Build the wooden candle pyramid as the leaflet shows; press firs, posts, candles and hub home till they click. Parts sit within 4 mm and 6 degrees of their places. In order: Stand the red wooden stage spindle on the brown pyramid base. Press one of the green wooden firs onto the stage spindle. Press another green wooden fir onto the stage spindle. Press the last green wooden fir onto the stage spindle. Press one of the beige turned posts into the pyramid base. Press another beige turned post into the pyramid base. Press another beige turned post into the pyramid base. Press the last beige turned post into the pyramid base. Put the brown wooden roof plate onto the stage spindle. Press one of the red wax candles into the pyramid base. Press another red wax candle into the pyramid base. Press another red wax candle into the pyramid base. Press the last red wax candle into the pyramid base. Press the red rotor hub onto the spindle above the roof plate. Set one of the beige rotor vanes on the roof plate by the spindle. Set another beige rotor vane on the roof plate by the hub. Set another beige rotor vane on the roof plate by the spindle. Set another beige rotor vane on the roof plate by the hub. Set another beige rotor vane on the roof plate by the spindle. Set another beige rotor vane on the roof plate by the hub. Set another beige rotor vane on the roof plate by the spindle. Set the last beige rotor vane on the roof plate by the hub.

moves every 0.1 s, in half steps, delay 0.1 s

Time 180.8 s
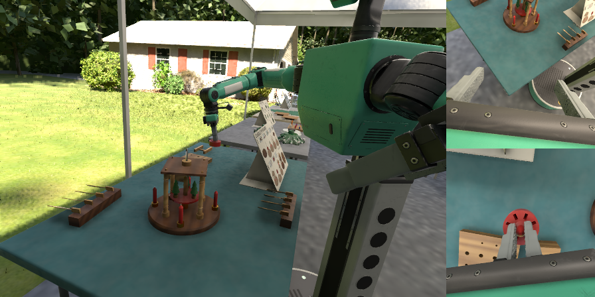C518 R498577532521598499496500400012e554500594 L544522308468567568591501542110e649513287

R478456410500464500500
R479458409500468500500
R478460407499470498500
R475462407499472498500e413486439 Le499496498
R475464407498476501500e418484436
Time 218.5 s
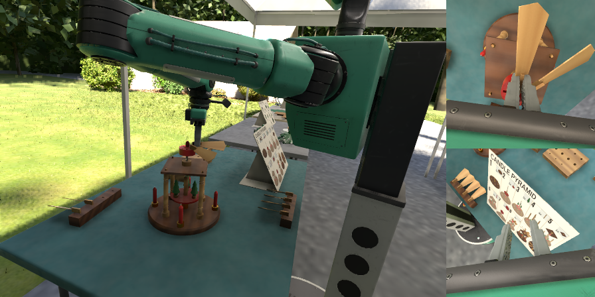C518 R597524579448578465443499582028e701506550 L484561447500600499502500400005e453486362

hold
hold
L502502496499500498510
L500502497499500498508
hold
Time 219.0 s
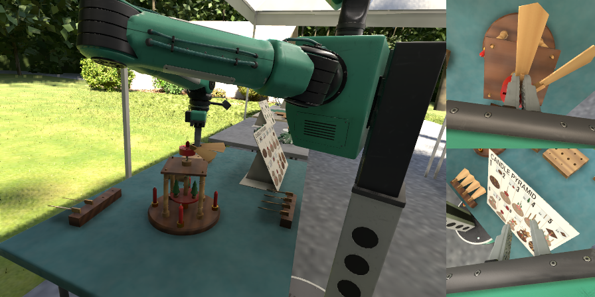C518 R598524579448578465443499582028e701506550 L485562447500600499502499400006e452486362

L500498497
L502486496
L502466496
L495454496501494502509e506476491
L483454497501484502500e507474485
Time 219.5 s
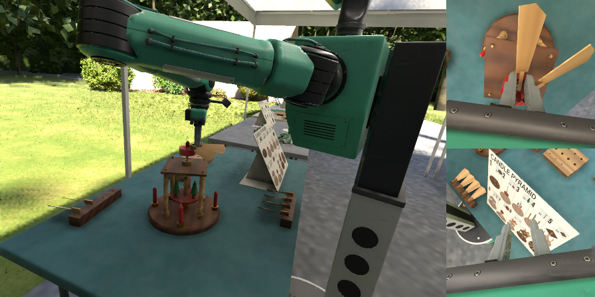C518 R597524579448578465443499582028e701506550 L485559447500600499502499400013e453485362

L468464496500468500500
L452474495500452500500
L439482494500440500500
L437488494500436500500
L434492493500436503500e505496489
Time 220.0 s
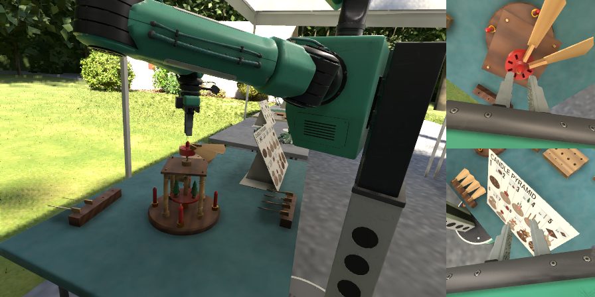C518 R597524579448578465443499582028e701506550 L474551446500600499536499407022e455482357

L431498493500436503500e504494492
L428508492500436503500
L425520492500436503500
L423536491498436501500
L421550490500436500500
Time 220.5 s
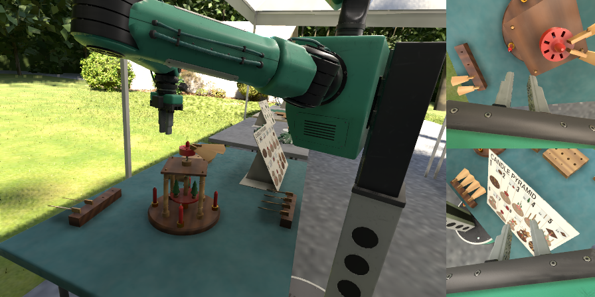C518 R598524579448578465443499582028e701506550 L455552445499600498583500444022e456482354

L420560488501436502500e494522509
L420566488500436503500e493516515
L422566487498436501500
L423564489498436501500
L425564487498436501500
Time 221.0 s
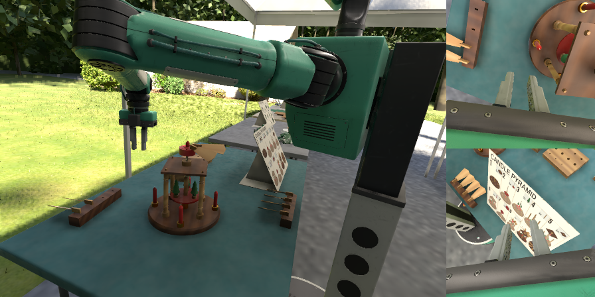C518 R597524579448578465443499582028e701506550 L433569442501600496600499502022e454488357

L427564488501438502500
L427562488501436502500e491528529
L429558489498436501500e489526540
L429558489498436501500e490532544
L429560489500436500500e493538542
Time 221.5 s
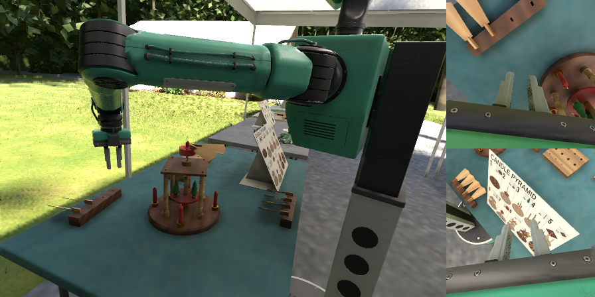C518 R597524579448578465443499582028e701505550 L413586439503600496581500559022e451496365

L430556491501436502500e492540547
L433556492500438500500e495538555
L443556492500446500500
L457554494501456502500
L475550496501472502500
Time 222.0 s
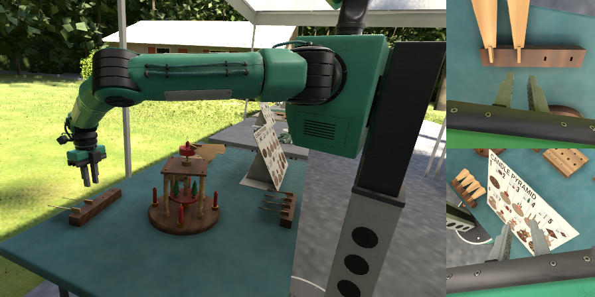C518 R597524579448578465443499582028e701505550 L394602437506600498535500594022e450506377

L490544497
L500530500
L502514499
hold
L502498499
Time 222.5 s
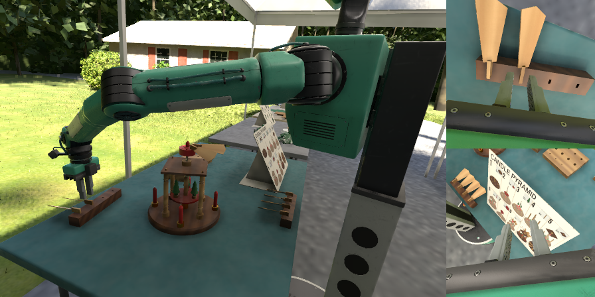C518 R597524579448578465443499582028e701505550 L391612436506600499523500597022e450514382

hold
hold
L503514500
L504530502502498499500
L506534501
L504526499
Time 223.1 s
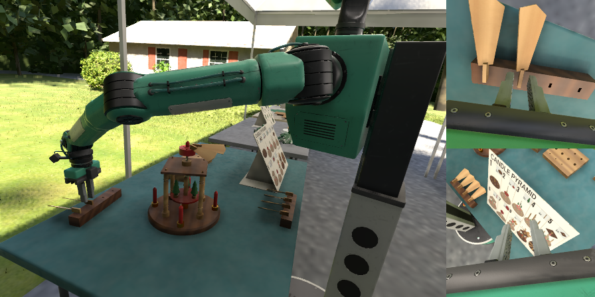C518 R597524579448578465443499582028e701505550 L391617437507600499522499598022e451516384

L503514498
hold
hold
L502498499501500502478
hold
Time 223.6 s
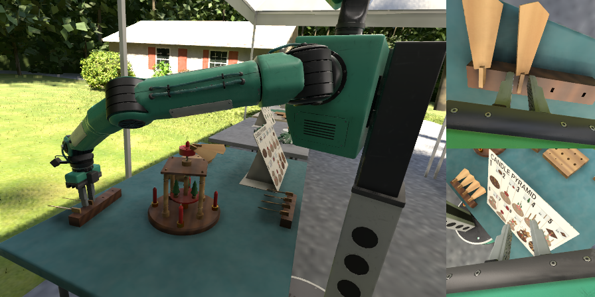C518 R597524579448578465443499582028e701505550 L392620437507600499522499598018e451519385

hold
hold
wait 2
L502496499500500503500
L502494499500500507500
L502492499501500509500
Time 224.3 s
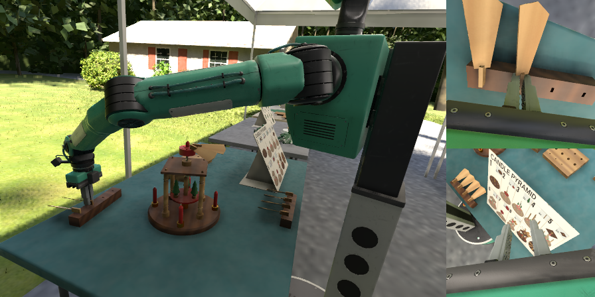C518 R597524579448578465443499582028e701505550 L392619437504600499522500598005e451518384

L502490499502500506500
L503480498501500504500e497480490
L503468498e494476492
L504456499500502500500e496474488
L512452499500508500500e497470482
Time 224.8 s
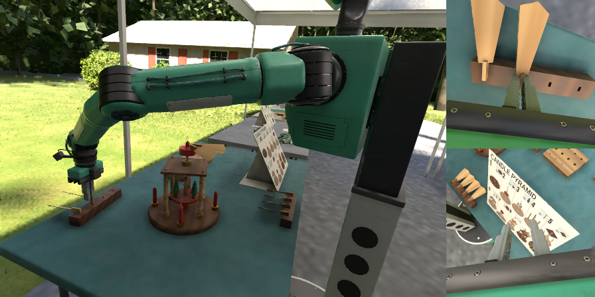C518 R597524579448578465443499582028e701506550 L392614437500600500522500597005e450513380

L537448503500526500500
L560442509500544500500
L576438514500554500500
L584436514499558498500
L586436515499562498500e506458464
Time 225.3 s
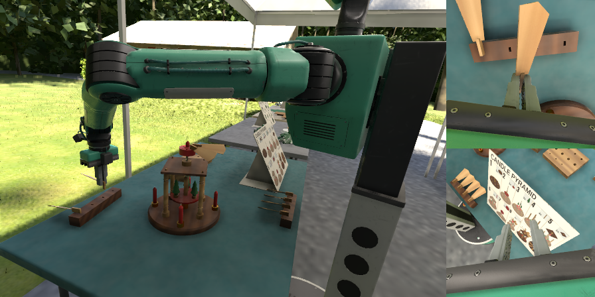C518 R597524579448578465443499582028e701506550 L406599440499600500554500584005e450503369

L585436516499562498500
L585434516499562498500
L585432516500562497500
L581430514500560497500
L581428514499560498500e505466489
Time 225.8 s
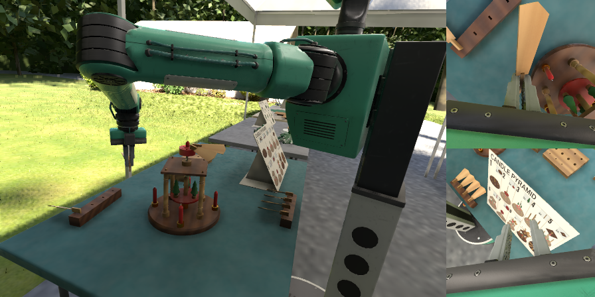C518 R597524579448578465443499582028e701505550 L428581444499600501591500541005e452493360

L579426515500560500500e505462494
L579424515500558500500
L580428512499556498500
L581428514499556498500
L585436513499556498500
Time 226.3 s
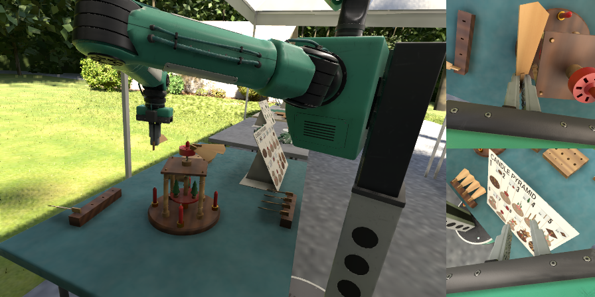C518 R597524579448578465443499582028e701506550 L450561448499600501599501487005e454485357

L593444513499556498500
L600460512499556498500e496476525
L600478512500552500500e493480532
L587496509500544500500e492492533
L568512506500534497500e493500532
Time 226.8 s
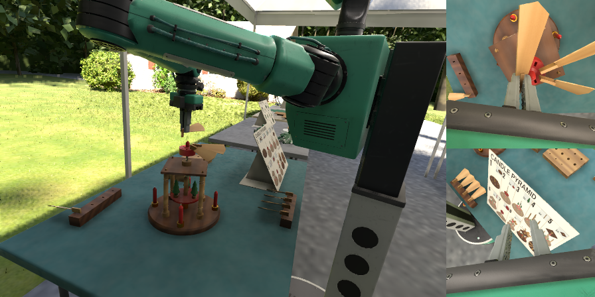C518 R598524579448578465443499582028e701506550 L475550452499600500580501441005e454479362

L540524504500522497500
L513530501
L503522498
hold
hold
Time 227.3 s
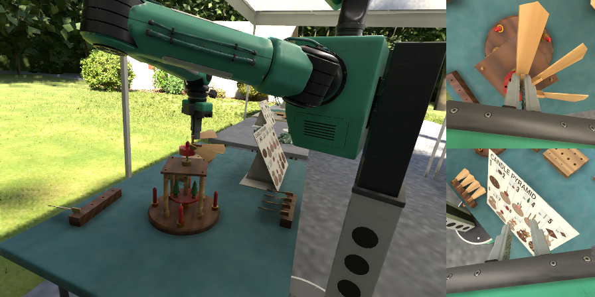C518 R597524579448578465443499582028e701506550 L482556453501600500572500431005e452480367

hold
L499506496
L497512492
L499514491
L501512494
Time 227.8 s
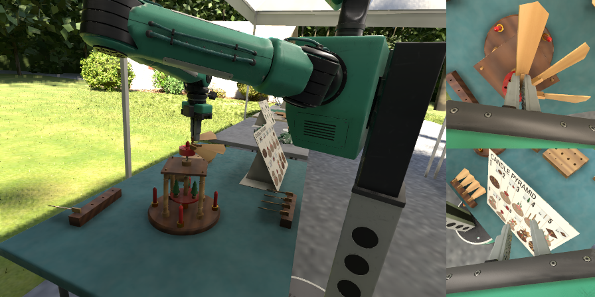C518 R597524579448578465443499582028e701506550 L482558453501600500572500431005e452481366

L500512497
L500514500
L502514499
L500514497
hold
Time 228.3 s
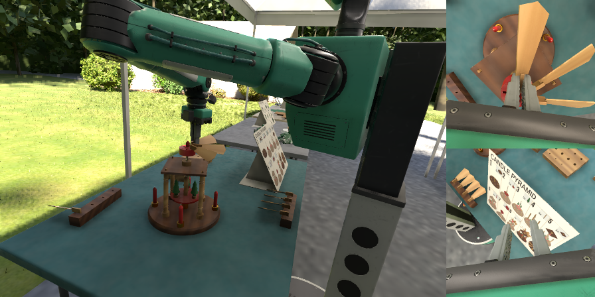C518 R597524579448578465443499582028e701506550 L482562453501600500572500431005e452483367

hold
hold
hold
L500502497500500500510
L500502497500500500508
hold
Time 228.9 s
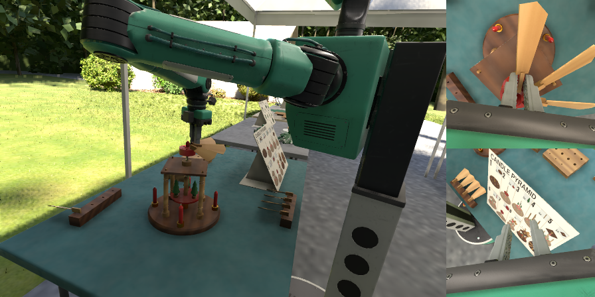C518 R597524579448578465443499582028e701506550 L482563453500600500572500431014e452484367

hold
L502486496
L502464496
L494450495500500500509e506472488
L481448491500498500500
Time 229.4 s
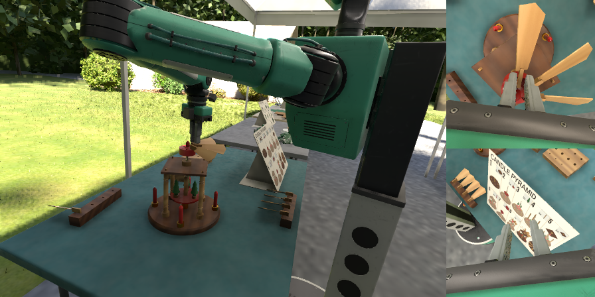C518 R597524579448578465443499582028e701506550 L482558452501600500572500431013e452483366

L456460483500488500500
L426478472500476500500
L407498463498462501500
L402518462498450501500
L403532464498444501500e508516467
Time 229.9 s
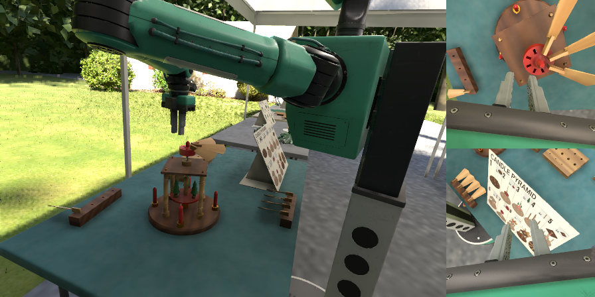C518 R597524579448578465443499582028e701506550 L464552446500600500586500448022e455481356

L405542467498440501500e505516477
L409546469498436501500e502520486
L409552469498436501500e499520496
L411554468497436502500e497520502
L412556469497434502500e494522509
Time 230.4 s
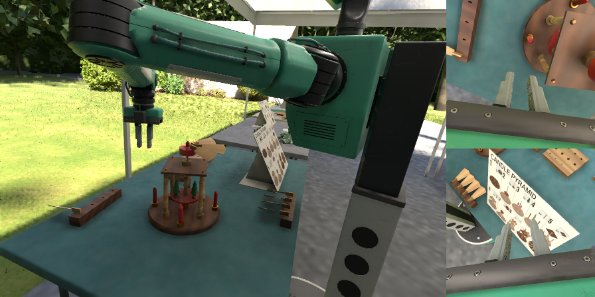C518 R597524579448578465443499582028e701506550 L439565438501600498600499504022e457486350

L416558472498436501500e494520512
L415560474500436503500e491522519
L415562474498436501500e488524528
L415562474500438500500e487524534
L417562476500438500500e487532536
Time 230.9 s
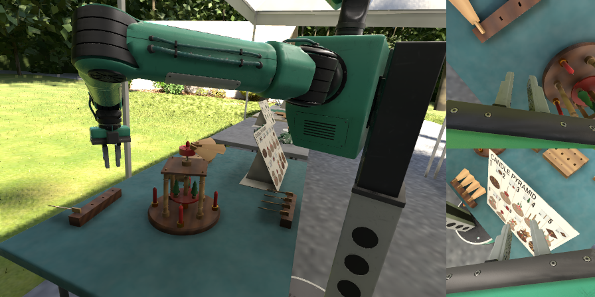C518 R597524579448578465443499582028e701506550 L415582430503600496579500561022e454492354

L418562478498440501500e487534544
L421564478498442501500
L422566480500444500500
L433564482500452500500
L452562488500464500500
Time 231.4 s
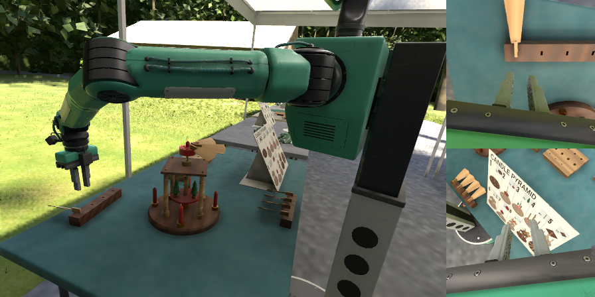C518 R597524579448578465443499582028e701506550 L393600424506600497535501594022e451502366

L474554494501480502500
L492548499
L500532500
L503514500
hold
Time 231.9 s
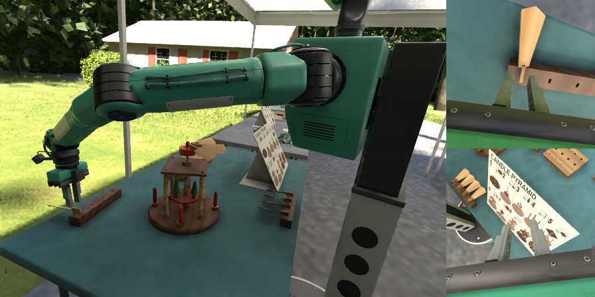C518 R597524579448578465443499582028e701506550 L388612423506600498523500597022e451512374

hold
L504516502502498499500e500508517
L505532504503498500500
L507534503
L504526499
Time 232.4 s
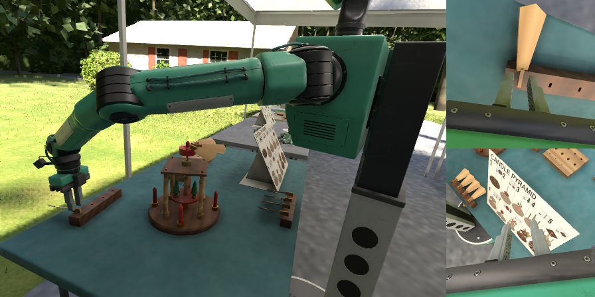C518 R597524579448578465443499582028e701506550 L389617423506600499522499597022e451514376

L502514499
hold
hold
L502498499500500500478
hold
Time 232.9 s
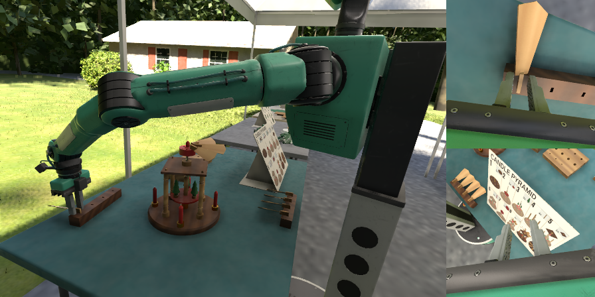C518 R597524579448578465443499582028e701506550 L389620423506600499522499597022e451516377

hold
hold
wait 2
L502496496501500502500
L503494498502500506500
L502494499501500509500
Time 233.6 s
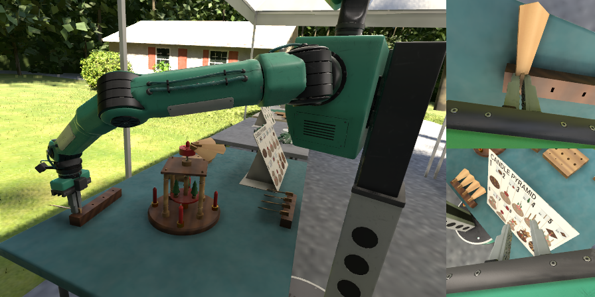C518 R597524579448578465443499582028e701506550 L389619423505600500522499597005e451516377

L502490499500500507500
L502478499499500506500
L502466499
L504456499
L513452501500504500500
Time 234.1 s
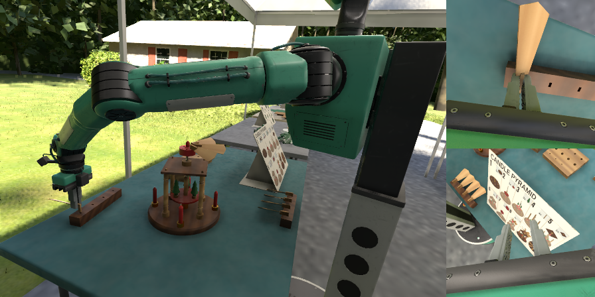C518 R597524579448578465443499582028e701506550 L389614423499600500522500597005e451512372

L535446504500512500500e501458470
L559440514502522499500
L573434519502532499500
L579432525499540498500
L576430531499546498500
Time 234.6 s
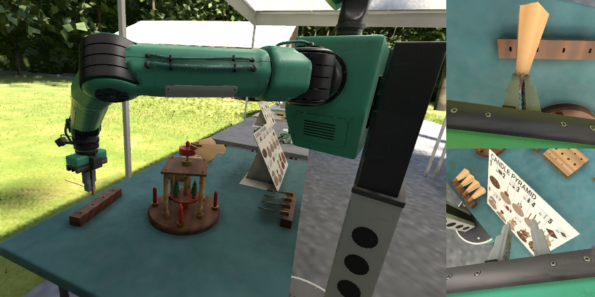C518 R597524579448578465443499582028e701506550 L402598427499600500541500591005e452501361

L574430538499550498500e505464487
L573432541499554498500e503468493
L576434541499554498500e502470499
L579436539502548499500e501470502
L584440536500544500500
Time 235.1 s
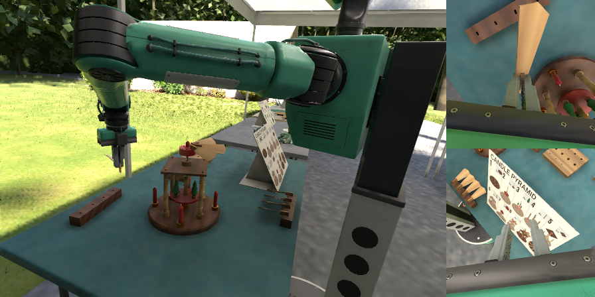C518 R597524579448578465443499582028e701506550 L422580438499600500578501562005e454492356

L586442535500540500500
L589446532499536498500
L591450528500532497500
L590450527500530497500e499474516
L593452524499530498500
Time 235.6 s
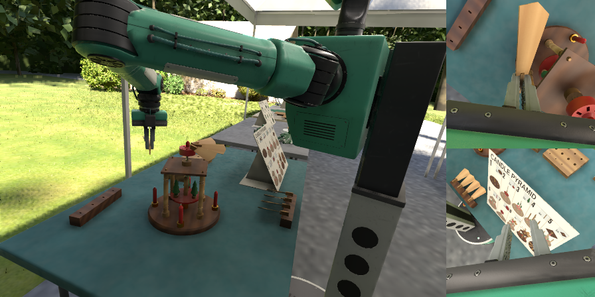C518 R597524579448578465443499582028e701506550 L446565447499600501595500532005e454486357

L593454524500528500500
L593456524500526500500
L589460522502524499500
L575472515500520497500
L557486511499514498500e495486531
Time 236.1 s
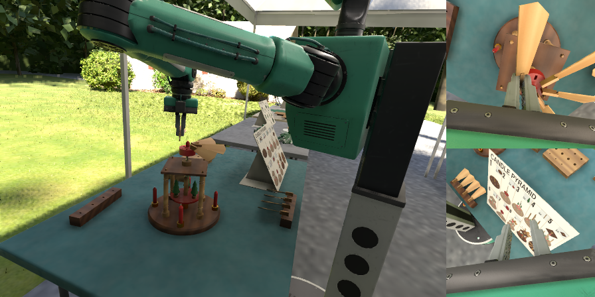C518 R597524579448578465443499582028e701506550 L470554454499600501600501507005e453479363

L532508507500508500500e496492525
L513522501
L502518496
hold
hold
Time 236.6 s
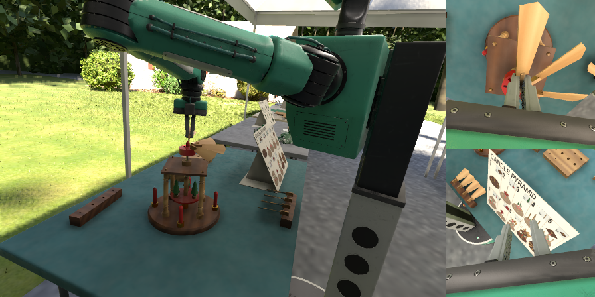C518 R597524579448578465443499582028e701506550 L476556455500600501600500502005e452478368

hold
L500506497499502498500
L499514496
L498516494
L499512496
L500512497
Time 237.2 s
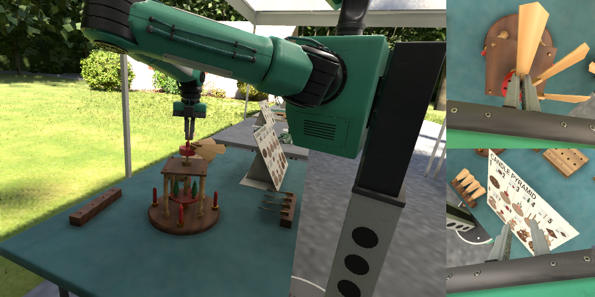C518 R597524579448578465443499582028e701506550 L476558455501600500600499501005e452480368

L500512497
L500514497
L500514497
L500510497
L500502497
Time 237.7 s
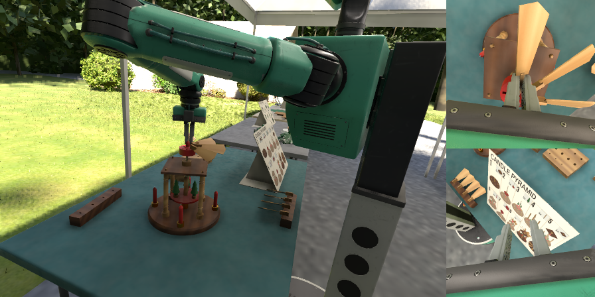C518 R597524579448578465443499582028e701506550 L476562455500600500600500501005e452481369

hold
hold
L500502497500500500510
L500502497500500500508
hold
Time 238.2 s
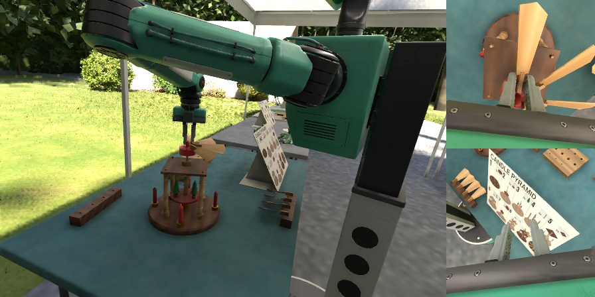C518 R597524579448578465443499582028e701506550 L476563455500600500600500501015e452482369

hold
L502490496
L500474497
L500460497
L500452497
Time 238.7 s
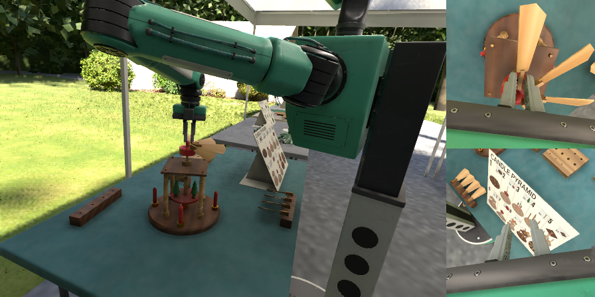C518 R597524579448578465443499582028e701506550 L476559455500600500600500501013e452481368

L500450497e506474491
L502458496
L500470497
L500486497
hold
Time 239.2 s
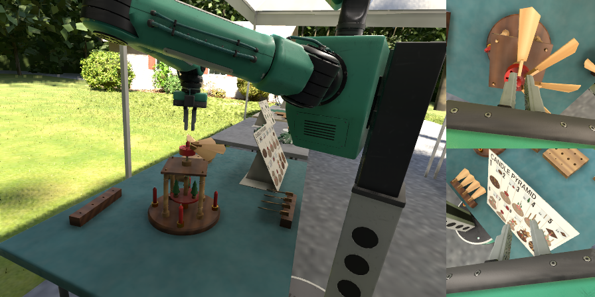C518 R598524579448578465443499582028e701506550 L476549455500600500600500501013e453476366

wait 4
L500500497
hold
hold
hold
B498498499
B492493499
B484486500
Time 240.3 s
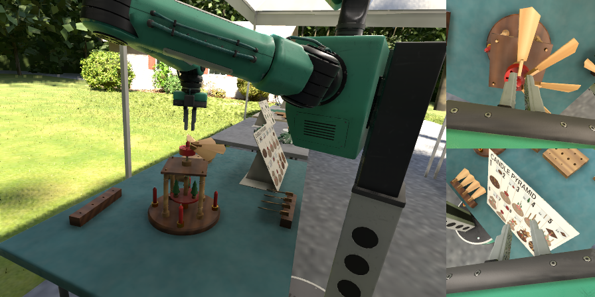C518 R598524579448578465443499582028e701506550 L476549455500600500600500501013e453476367

B476478501
B468472500
L507496500500500500500 B462466500
B457462500
B453458500
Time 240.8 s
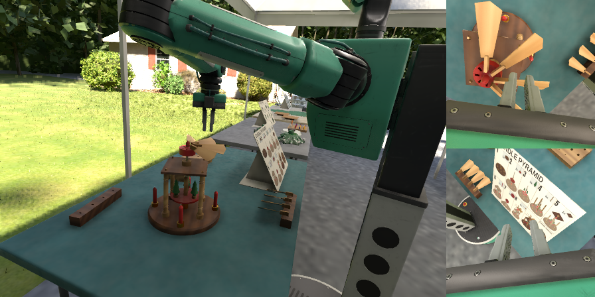C518 R617524581448578465443499582028e721506552 L495549457501600500600499501013e472476368

B452457500
B450456500
B451457500
B454459500
B458462500
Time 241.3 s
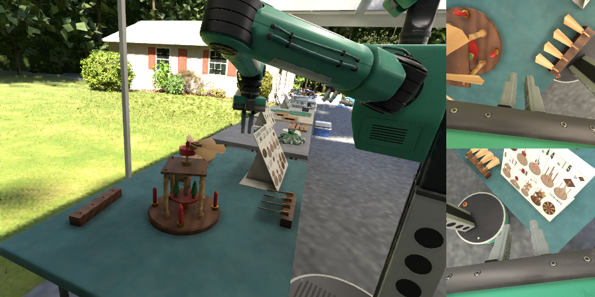C518 R652524584448578465443499582028e755506555 L530549460501600500600499501013e507476371

B464468500
B470474500
B478480500
B486487500
hold
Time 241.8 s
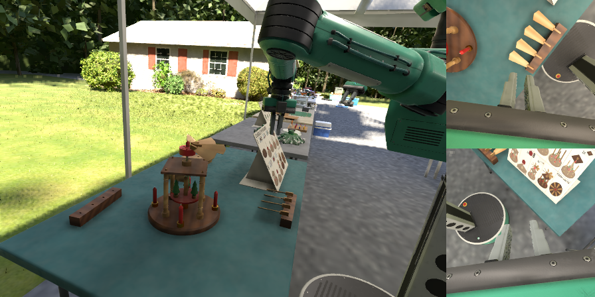C518 R676524587448578465443499582028e779506558 L555549462501600500600499501013e532476374

hold
hold
hold
hold
hold
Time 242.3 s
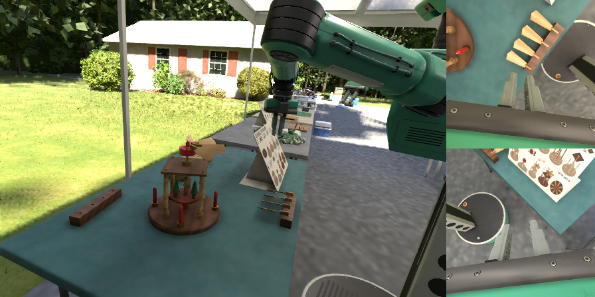C518 R677524587448578465443499582028e781506558 L556549463501600500600499501013e534476374

hold
hold
hold
hold
L508520487500486500509
